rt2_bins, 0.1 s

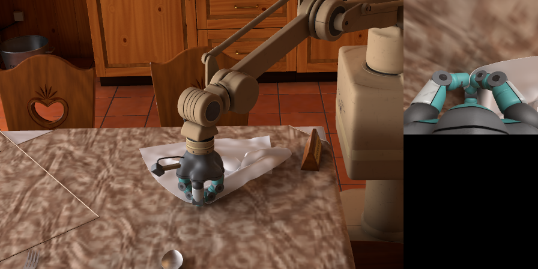R 553 615 780, 5 8 -100, -2 -100 -9, 1, tips 0 -12 111, 8 5 109, -10 5 109. Camera 424 1849 1603, 8 -88 -47, -100 -7 -5

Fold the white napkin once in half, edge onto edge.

0 128 128 128 128 128 128 255 128 129 128 126 127 128 129 128 127
